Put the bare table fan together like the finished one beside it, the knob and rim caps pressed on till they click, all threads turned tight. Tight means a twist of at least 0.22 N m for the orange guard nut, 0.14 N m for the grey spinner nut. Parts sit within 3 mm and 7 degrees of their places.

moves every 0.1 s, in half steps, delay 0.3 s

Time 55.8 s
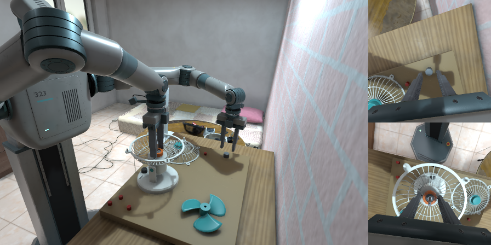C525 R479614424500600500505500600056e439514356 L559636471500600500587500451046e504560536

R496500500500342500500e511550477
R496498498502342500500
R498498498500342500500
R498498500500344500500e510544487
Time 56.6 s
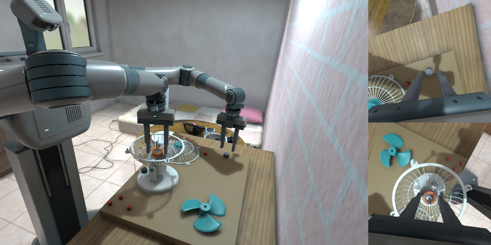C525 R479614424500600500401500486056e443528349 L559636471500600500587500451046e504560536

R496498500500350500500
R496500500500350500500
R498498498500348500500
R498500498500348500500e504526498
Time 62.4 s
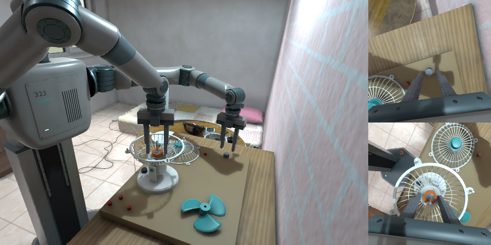C525 R479614424499600500598501520056e435500367 L559636471500600500587500451046e504560536

R496498500500346500500
R498498500500346500500
R498500500500346500500e518556468
R498500500500346500500
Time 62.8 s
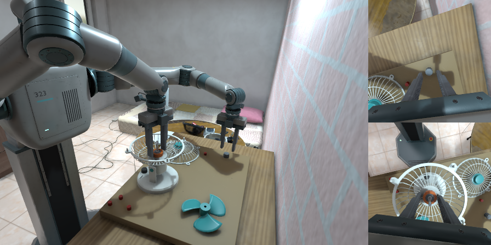C525 R479614424500600500549500587056e438509359 L559636471500600500587500451046e504560536

R496498498500344500500
R496498498500344500500
R496498500500344500500
R498498500500346500500e510546483
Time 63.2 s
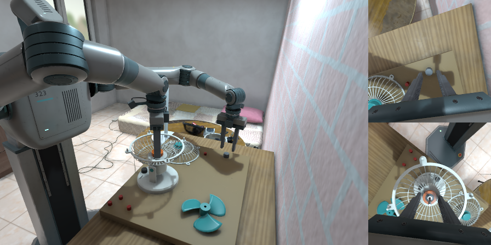C525 R479614424500600500465500594056e440517354 L559636471500600500587500451046e504560536

R498498500500346500500
R498498500500346500500
R496498500500344500500
R496500498500344500500e507538491
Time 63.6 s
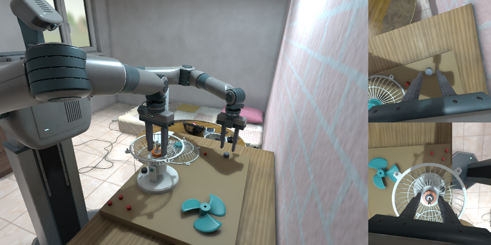C525 R479614424500600500406500534056e442525350 L559636471500600500587500451046e504560536

R496500500500344500500
R498498500500346500500
R498498500500346500500
R498498500500346500500
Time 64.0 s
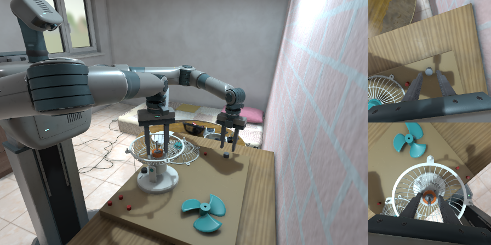C525 R479614424500600500414500450056e443531348 L559636471500600500587500451046e504560536

R498498498500344500500e505530494
R496498500500344500500
R496498500500344500500
R496498500500348500500
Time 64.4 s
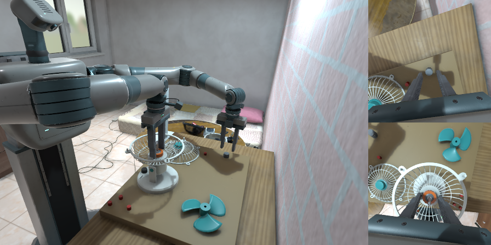C525 R479614424500600500482500402056e444536347 L559636471500600500587500451046e504560536

R498500500500364500500
R498498498500388500500
R496500500500426498500e502506502
R496498500
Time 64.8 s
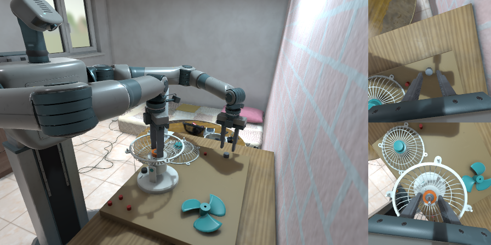C525 R479614424500600500562500421056e444540346 L559636471500600500587500451046e504560536

hold
R498498500500496500500
R498498498
hold
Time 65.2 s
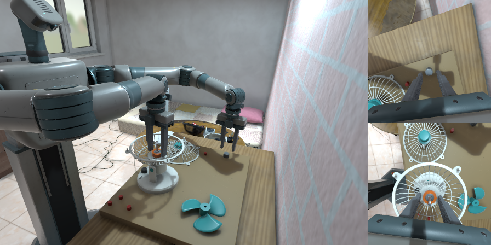C525 R479614424500600500583500445056e444541346 L559636471500600500587500451046e504560536

hold
R496498500500518500460
R496498500500542500460
R496498500500580500460
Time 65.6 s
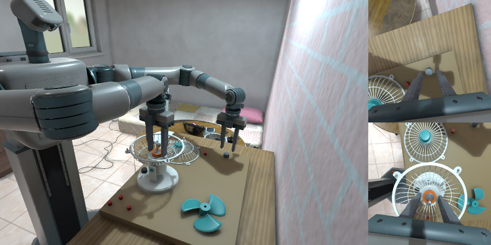C525 R479614424500600500584500445056e444541346 L559636471500600500587500451046e504560536

R498498500500614500490
R498498500500636500490
R498498500500648500490
R498498498500650500500e499478508
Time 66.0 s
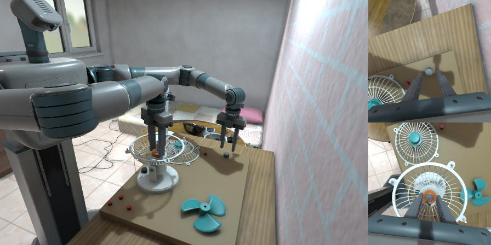C525 R479614424500600500559500419044e444540346 L559636471500600500587500451046e504560536

R498498498500652500500
R498498498500652500500
R498498498500652500500e497470510
R498498498500652500500
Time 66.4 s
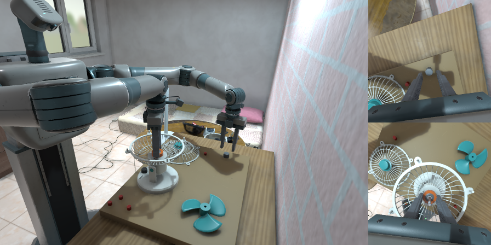C525 R479614424500600500481500402044e444536347 L559636471500600500587500451046e504560536

R498498496500652500500
R498498496500652500500
R496498496500652500500e496466516
R496498496500652502500
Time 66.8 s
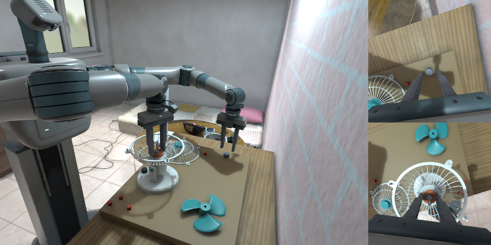C525 R479614424500600500414501450044e443531348 L559636471500600500587500451046e504560536

R496498496500652502500
R496498496500652502500
R496498496500652502500e494460521
R494498495500652502500
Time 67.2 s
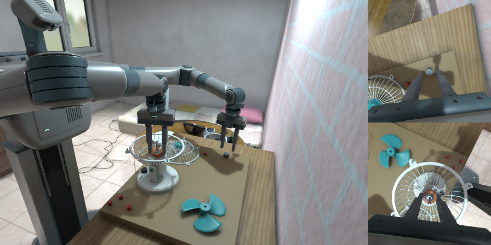C525 R479614424501600500405500532044e442525350 L559636471500600500587500451046e504560536

R494498497500652502500
R494498497500652502500
R494498497502652502500
R494498497502652500500
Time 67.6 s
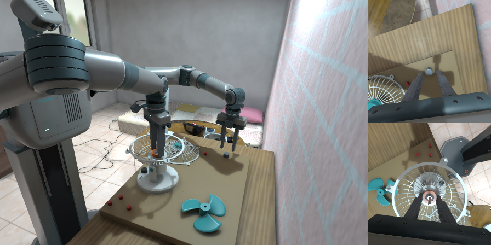C525 R479614424501600500461500592044e441518353 L559636471500600500587500451046e504560536

R494498497502652500500e488452537
R494498499502652500500
R494498499500652500500
R494498499500652500500
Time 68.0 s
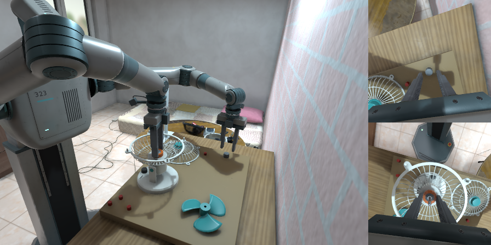C525 R479614424500600500543500590044e439511358 L559636471500600500587500451046e504560536

R494498499500648500500
R496498500500632500500
R496498500500610500500
R496498500500572500500
